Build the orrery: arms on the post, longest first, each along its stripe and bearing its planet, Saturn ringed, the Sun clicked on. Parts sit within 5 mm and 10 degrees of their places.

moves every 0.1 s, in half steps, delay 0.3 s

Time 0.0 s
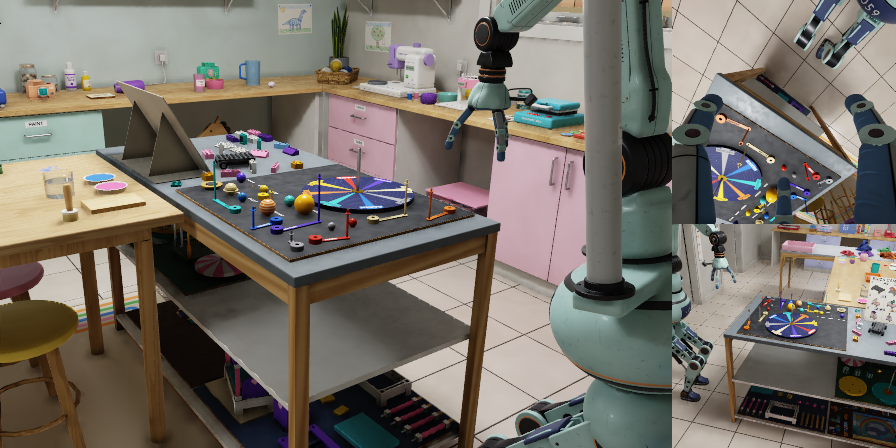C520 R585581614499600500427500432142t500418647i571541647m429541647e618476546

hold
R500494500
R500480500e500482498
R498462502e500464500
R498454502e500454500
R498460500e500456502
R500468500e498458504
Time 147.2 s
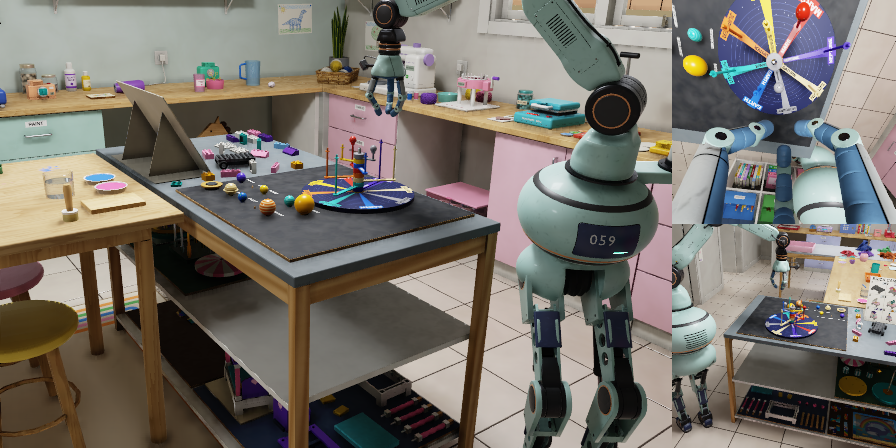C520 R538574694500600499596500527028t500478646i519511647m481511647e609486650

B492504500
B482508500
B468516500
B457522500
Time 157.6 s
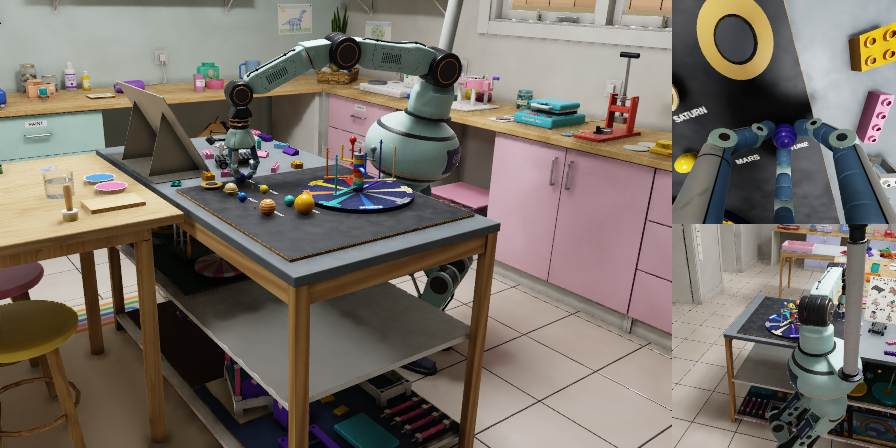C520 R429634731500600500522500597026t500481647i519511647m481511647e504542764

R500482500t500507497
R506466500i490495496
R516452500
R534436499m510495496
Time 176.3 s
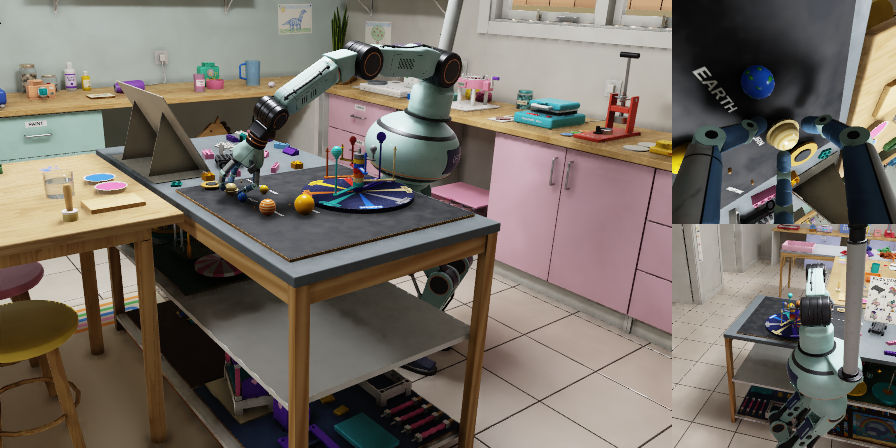C520 R427633697453588512415452522046t500469646i527515646m473515647e519546741

R496508502i496498500m504498500
Rt500503501i496498500m504497500
Rt500503501i496498500m504497500
Rt500503501i496498500m504497500
Rt500499500i500499500m501500500
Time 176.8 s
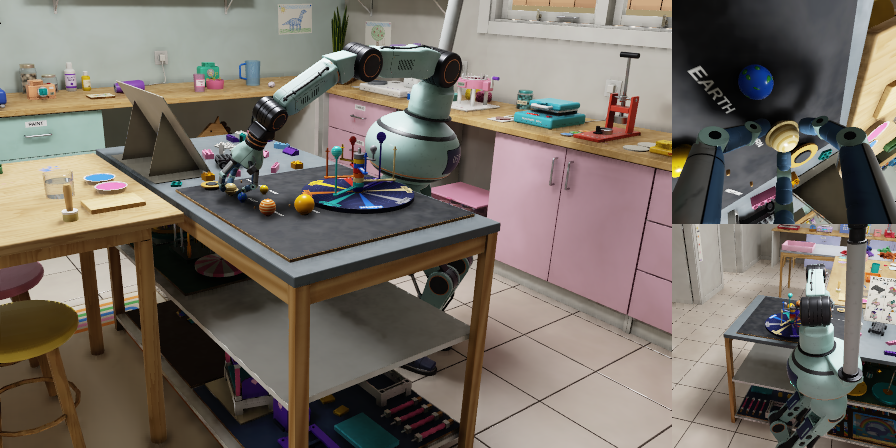C520 R427633697454588512415452522037t500474646i523514646m476514647e519548741

Rt500503499i496497498m505497498
R498502502t500506497i491495496m509495496
R498492502t500508497i490494495m510494495
R500478500i490495496m509495496
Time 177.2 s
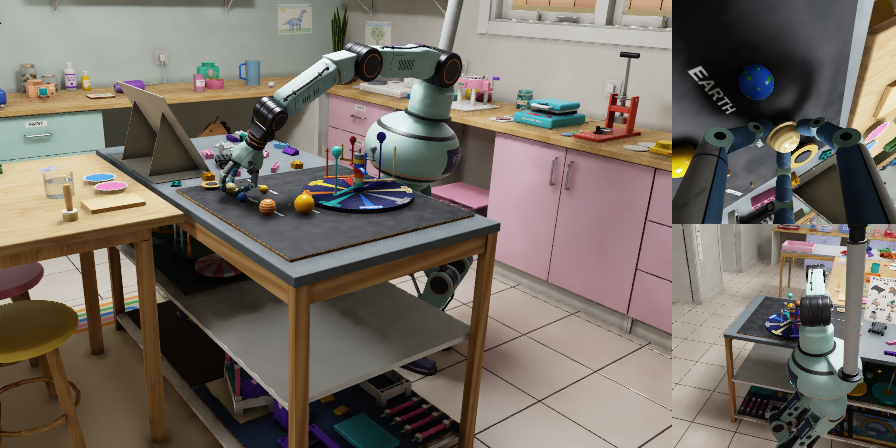C520 R427633697453588512415452522032t500476647i521513647m479512647e519548741

R504458500
R514444500
R536430503502500502500
R558424505502498502500
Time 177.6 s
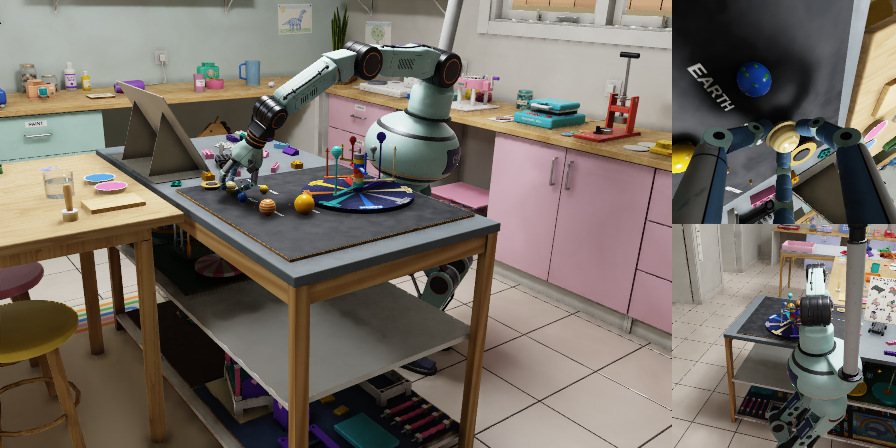C520 R427630698453588512415452522030t500477646i520512646m480511646e519543741

R574428506500496500500
R582440506500496500500
R588448506502496500500
R592454508502496500500
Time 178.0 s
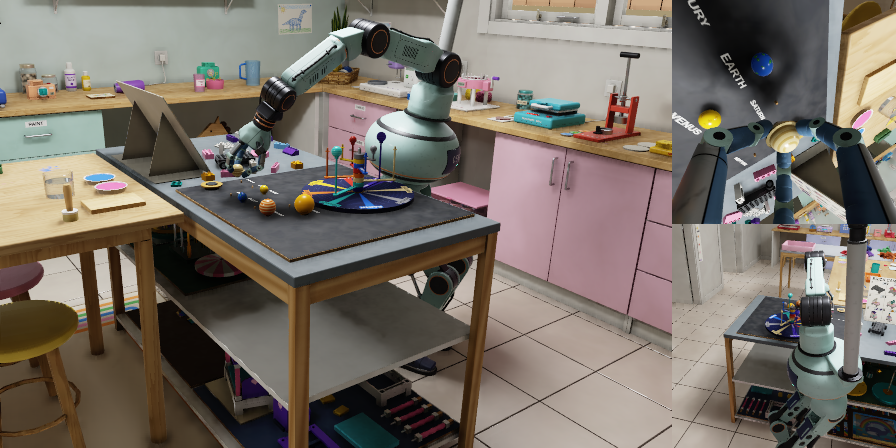C520 R436615698452587512416451521030t500477646i520512646m480511646e528521741

R596458508
R598462508502498500500
R598468508502496500500
R598472506502496500500
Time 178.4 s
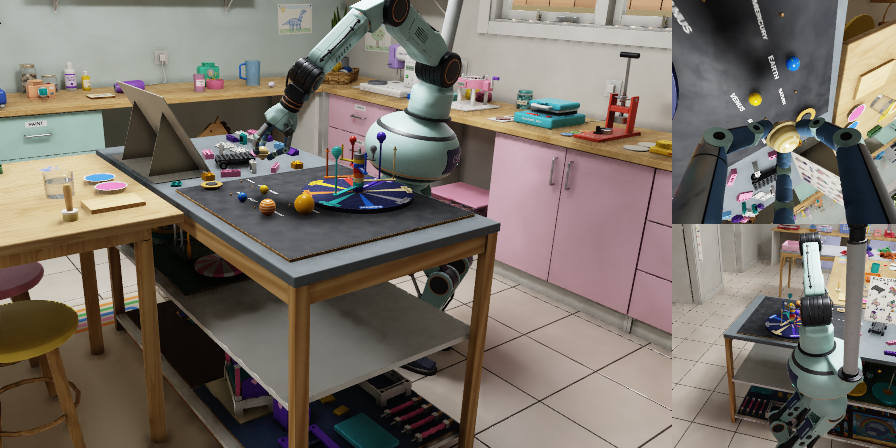C520 R455604700451586510415450518030t500477646i520512646m480511646e542502743

R600472506502496500500
R600474506502496500500
R600478508500496500500
R600480508500496500500
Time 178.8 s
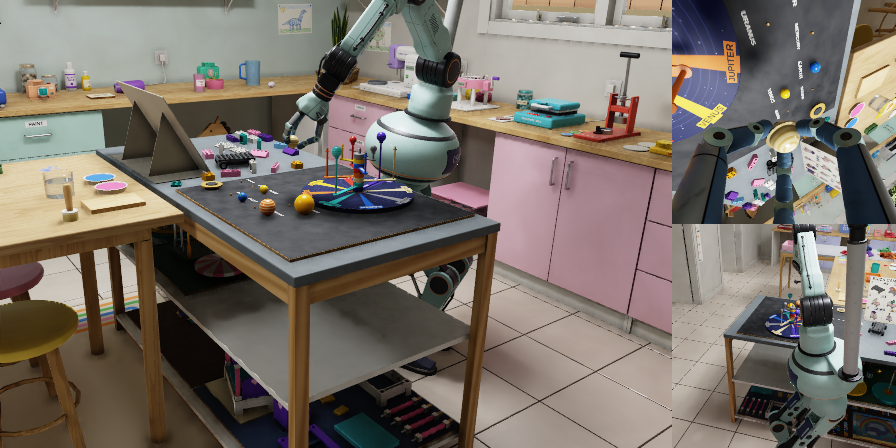C520 R474598702450586509415449515030t500477646i520512646m480511646e554492746

R602482508502496500500
R604484507502496500500i492494496m508494496
R602488506502496500500
R602490508502496500500
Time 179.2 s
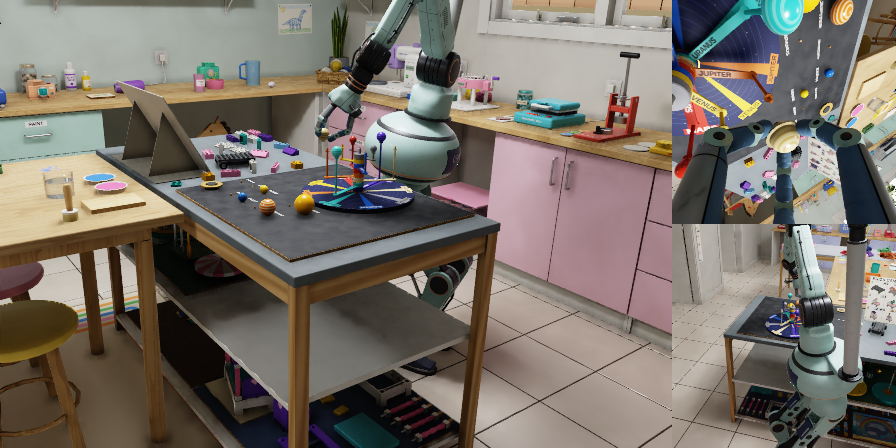C520 R496593704449585508415448512030t500477646i520512646m480511646e568482750

R604494509502496500500
R602498506
R596504506500498500500
R582510506500496502500
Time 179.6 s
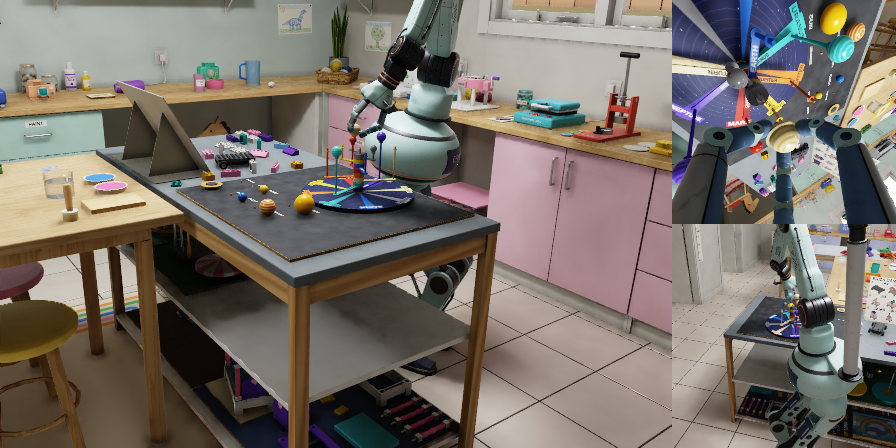C520 R518590706447585507416447509030t500477646i520511646m480511646e581476756

R562516503
R544520503
R524518503
R508512500
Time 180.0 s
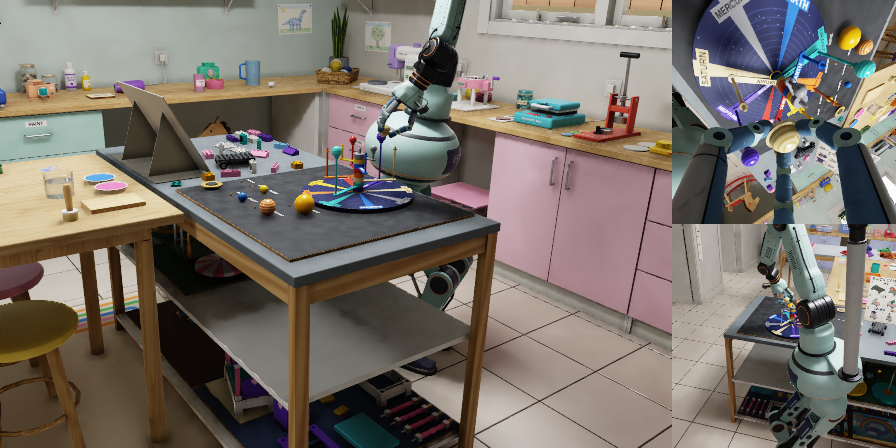C520 R540591707446584505416446506030t500477646i520511646m480511646e593474760

hold
hold
hold
R500502498
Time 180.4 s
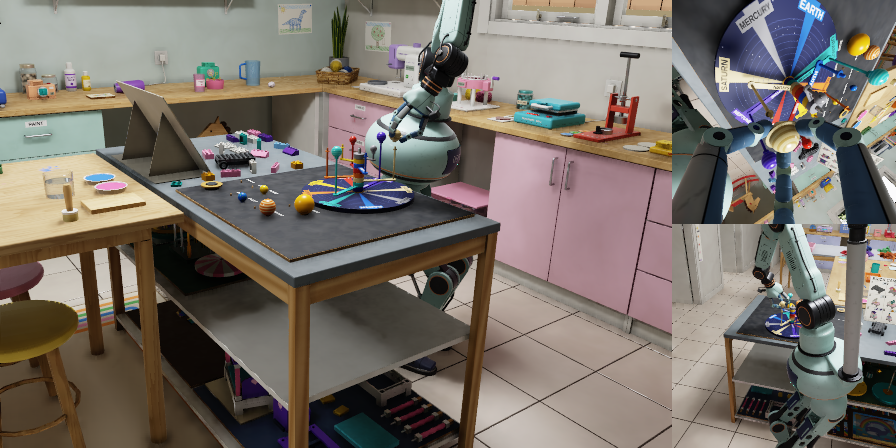C520 R545594708446584505416446506030t500477646i520511646m480511646e594475758

hold
R500500500
hold
hold
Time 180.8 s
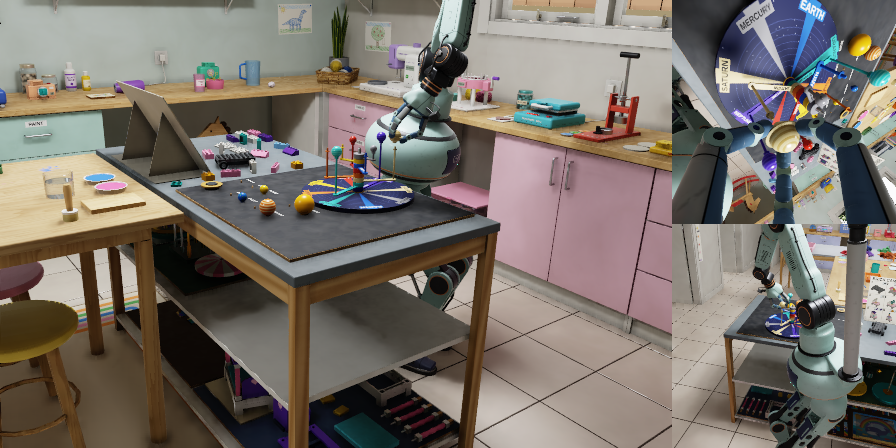C520 R545594708446584505416446506030t500477646i520511646m480511646e594475758

R502506500500500496500
R504512498500500494500
R502514498
R500514500500500498500
R500512502
R500508500
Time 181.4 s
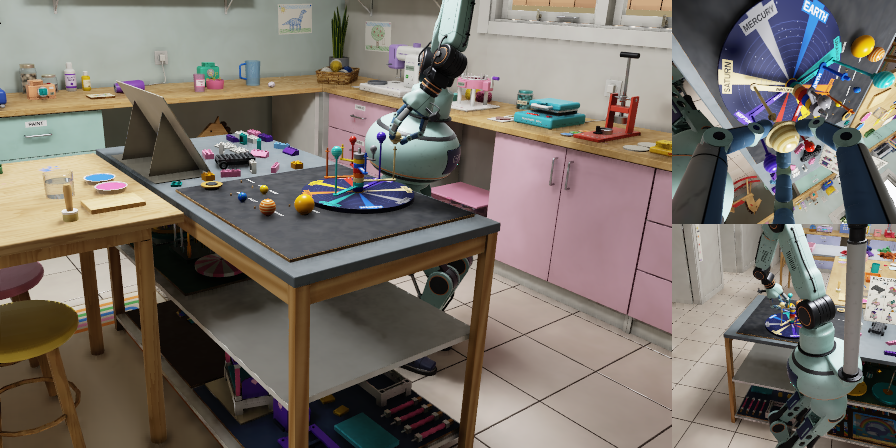C520 R545596707448586505415448506030t500477646i520511646m480511646e593476757

R502504500
R502502500
Ri492495497m507494497
hold
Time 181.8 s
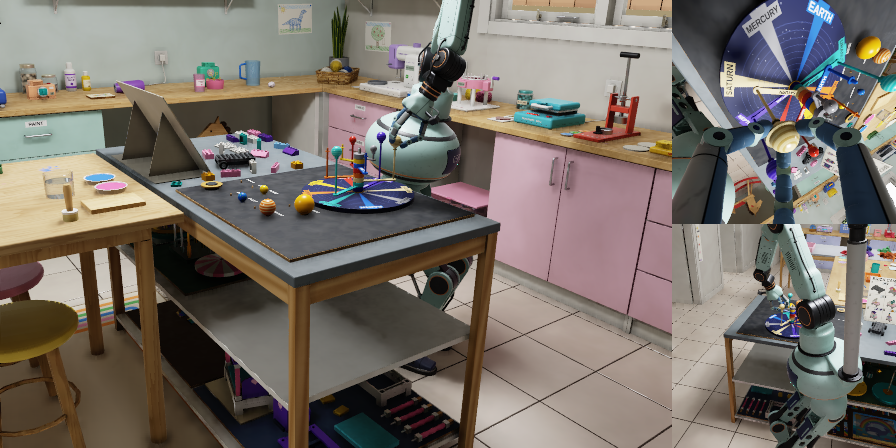C520 R545598708449586506414449506030t500477646i520511646m480511646e593477756

R500500500
hold
hold
R500502500t500504498i496497498m504497498
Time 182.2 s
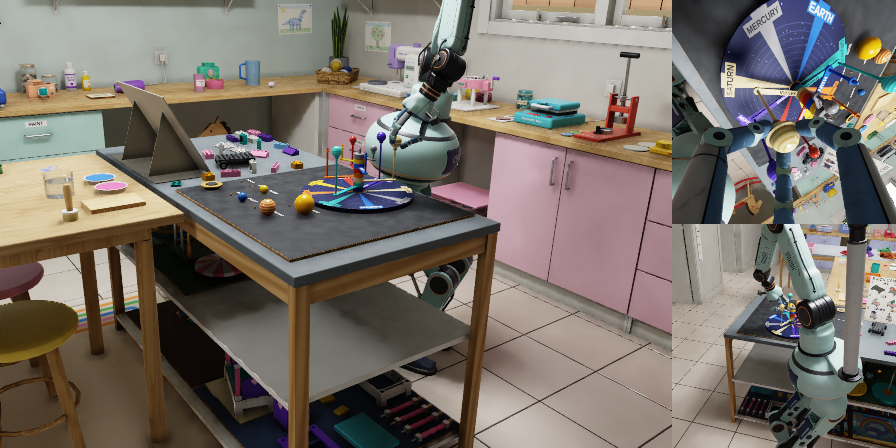C520 R545598708449586505414449506030t500477646i520512646m480511646e593477756

R500504500t500501500i500499500m501500500
R500504500t500498500i502501500m498501500
Rt500496500i504502500m496502500
Rt500493500i506503500m494504500
Ri505503500
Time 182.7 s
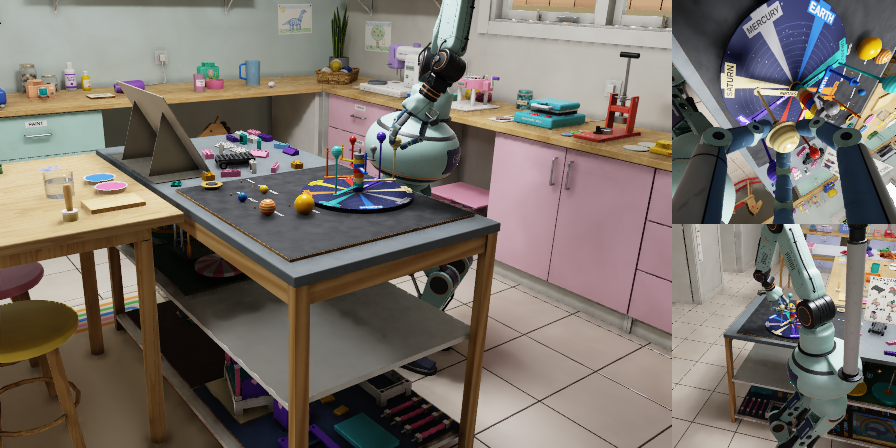C520 R545599708449586505414449506032t500476646i521512646m479511647e593477755

hold
Rt500499500
R502498500t500496500i504502500m496502500
R510484498
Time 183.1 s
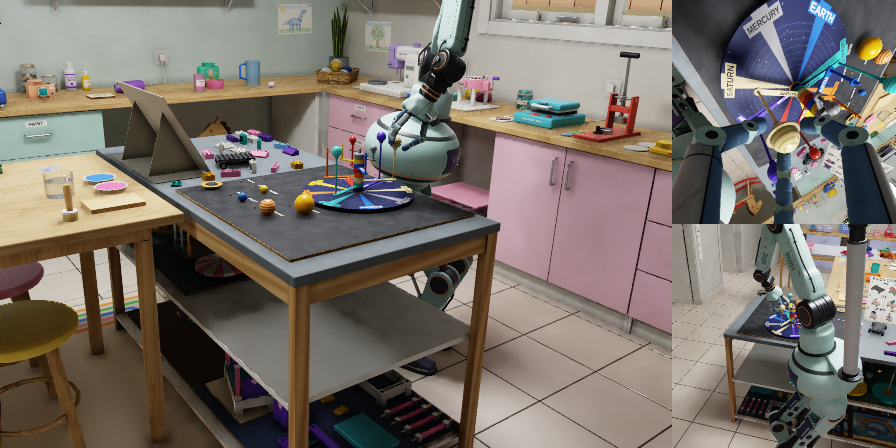C520 R545599708449586505414449506045t500469646i526515646m474515647e593477755

R516468496m497502500
R512450494500498500500i501501500
R500438488500494498500
R467440473500488494500
R433452458500482492500
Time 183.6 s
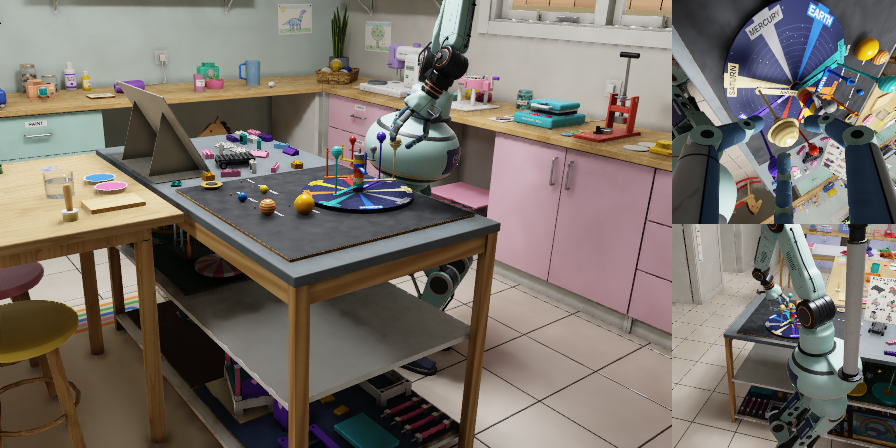C520 R547596707449586505414449506053t500465646i530517646m470517647e594475758

R413470454500480492500
R407482452500478492500
R407494452498476492500
R407500452498476494500
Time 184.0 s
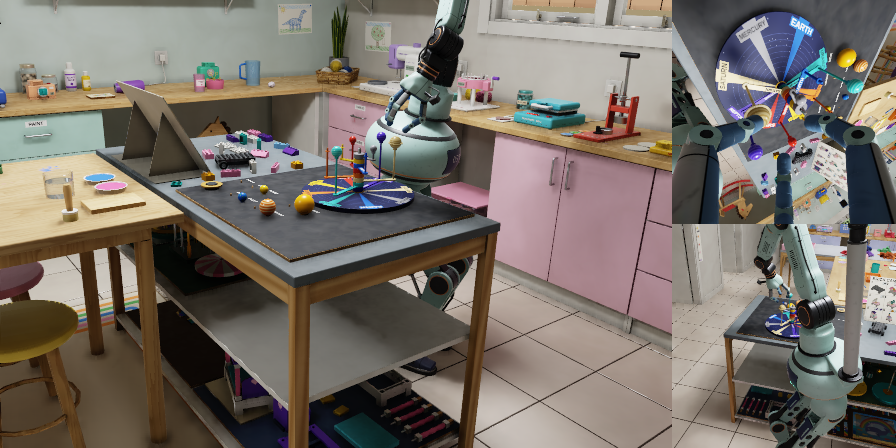C520 R539583700453588500412453497054t500465646i530517646m469518647e589473763

R405506454498476494500
R407512454496476494500
R405518454496476496500
R407522454496476496500
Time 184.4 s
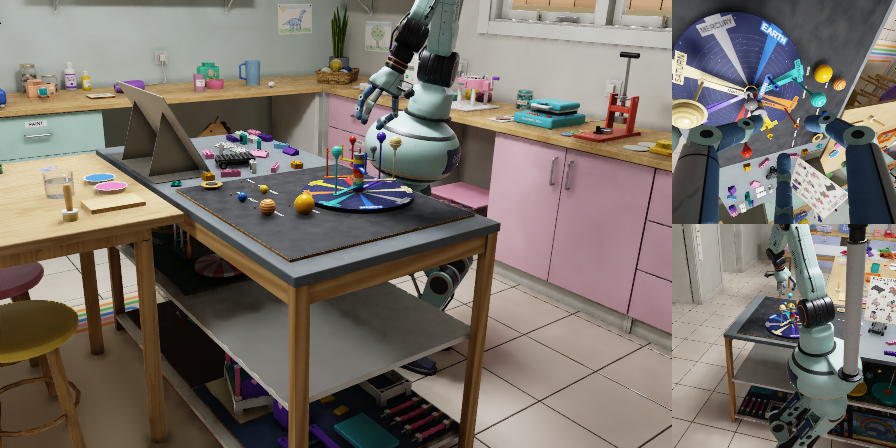C520 R521581691458591493411458484054t500465646i530517646m469518647e581475758

R409526454494478496500
R411530454494478498500
R413538456496478498500
R415544456496478498500
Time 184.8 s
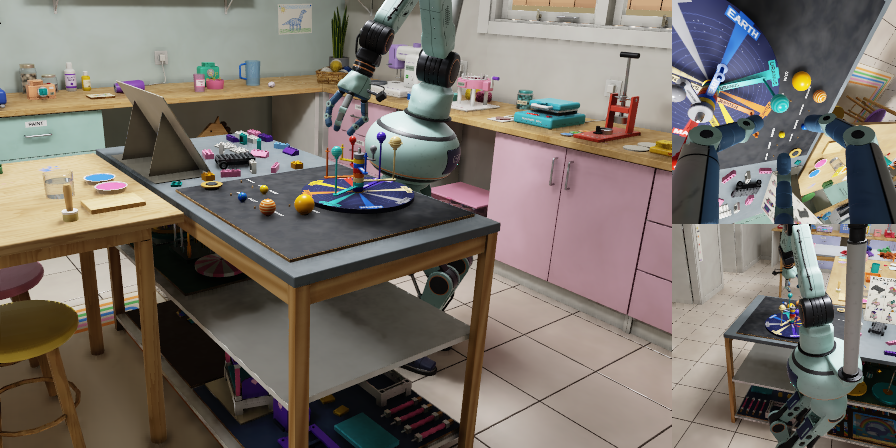C520 R501585681464592484413461469054t500465646i530517646m469518647e567483750

R417552458494480498500
R421558460494482500500
R429568462494482500500
R439576467496484500500
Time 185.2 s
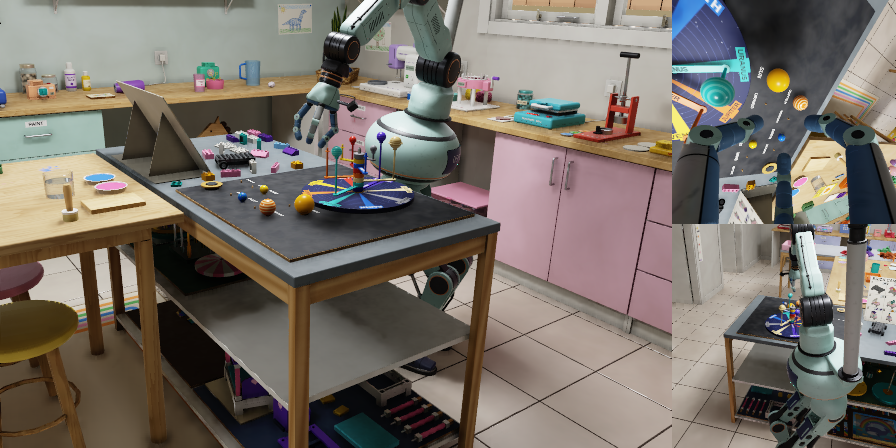C520 R479593669470592476419462456054t500465646i530517646m469518647e548499742

R453580473496490500500
R466576479
R480564486
R490548490
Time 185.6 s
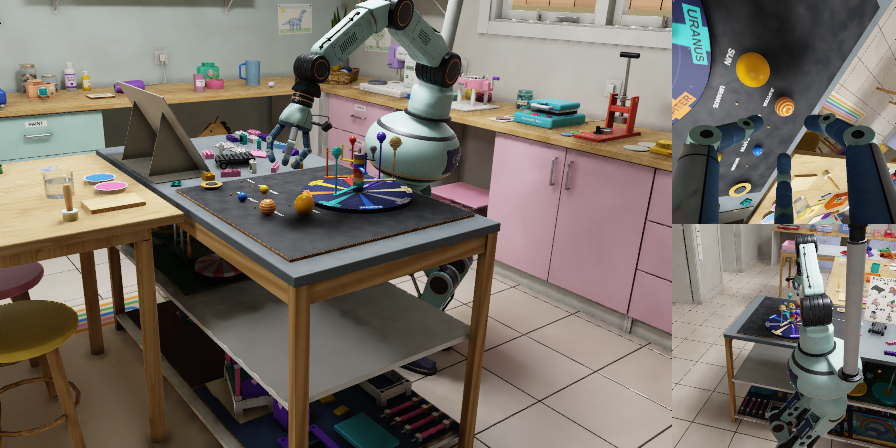C520 R466606663474592470424461448054t500465646i530517646m469518647e538513738

R496532496
R500516498
hold
R500502500
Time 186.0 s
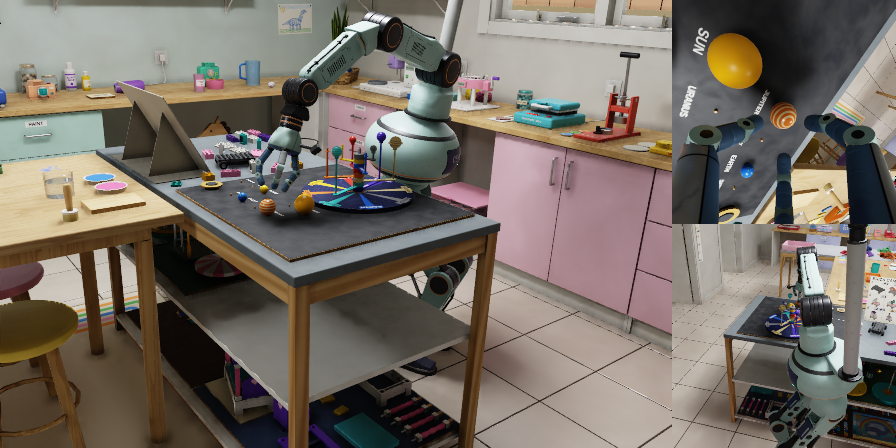C520 R460620659474591469425461447054t500465646i530517646m469518647e532527735

hold
R500500500
hold
hold
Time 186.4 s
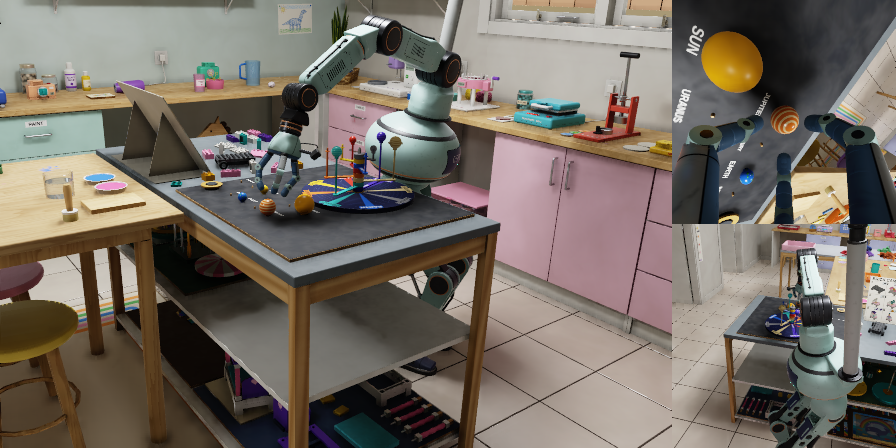C520 R460622659474591468425461447054t500465646i530517646m469518647e532528735

hold
R496510496
R492522492
R488530490
R488534490
R490532490
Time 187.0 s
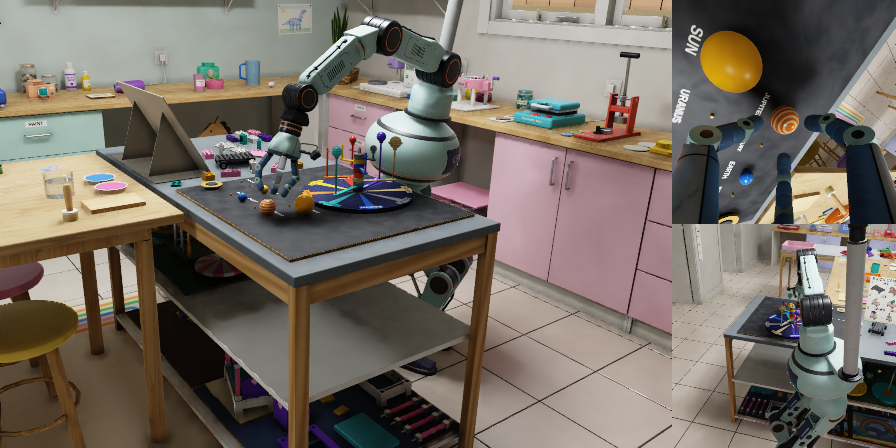C520 R460623658474591468425460448054t500465646i530517646m469518647e531531734

R492526492500498500500
R494518494
R496510496
hold
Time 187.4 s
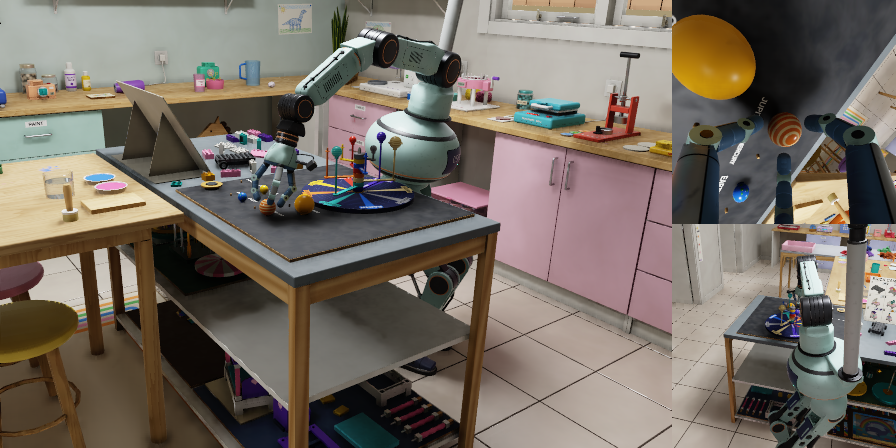C520 R458630656474591468425461447054t500465646i530517646m469518647e529540733

R500502498
hold
hold
hold
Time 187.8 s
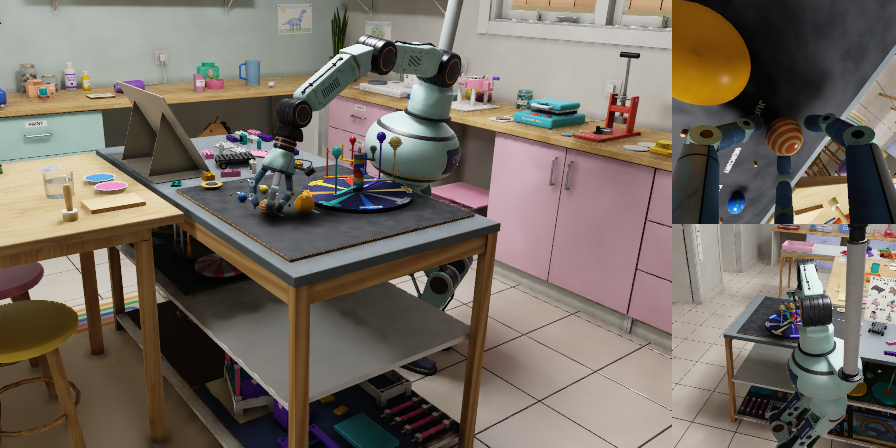C520 R457632655475591468425461447054t500465646i530517646m469518647e528542733

Rt500505500i496498500m505497500
R500498502
Rt500505500i496498500m505497500
Rt500505500i496498500m505497500
Rt500505500i496498500m505497500
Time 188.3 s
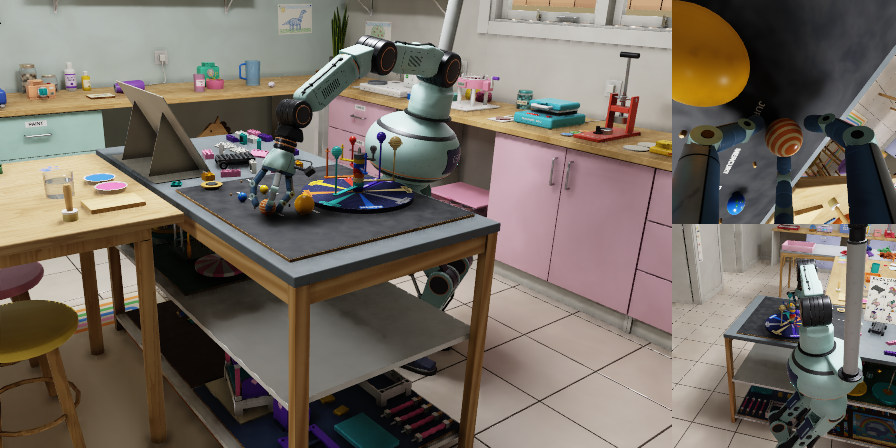C520 R457632655475591468425461447050t500467646i529517646m471517647e529542733

Rt500505500i496498500m505497500
Rt500501500i498499500m503498499
Rt500504498i494496498m507496497
Rt500508497i490494496m511494495
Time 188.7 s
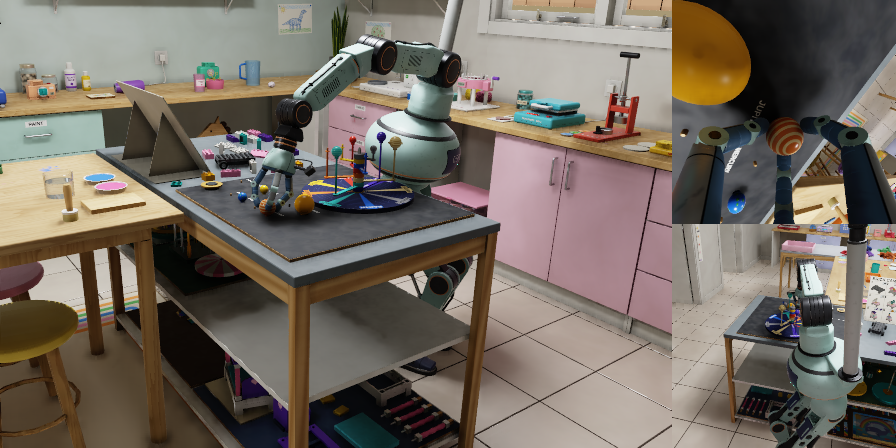C520 R457632655475591468425461447040t500473647i525515647m476514647e529541733

hold
R498496500m509495496
R498486500
R502470500
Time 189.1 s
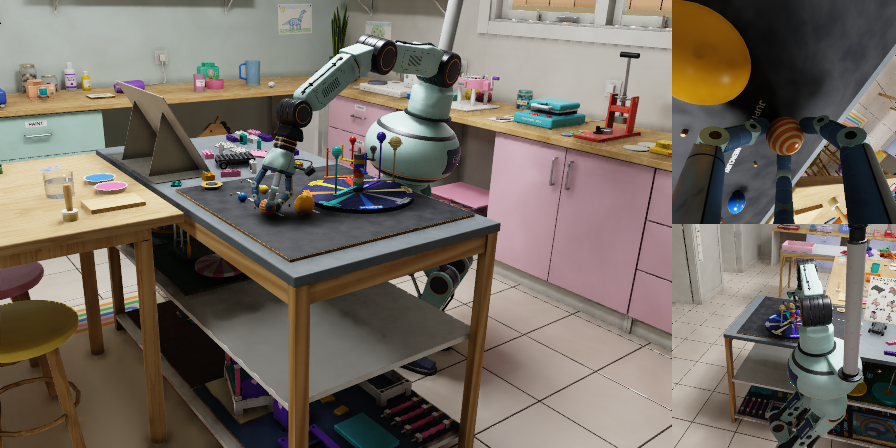C520 R457632655475591468425461447038t500473646i525514647m477513647e529541733

R504454504
R514440514
R525426529500496500500
R539424541500494498500
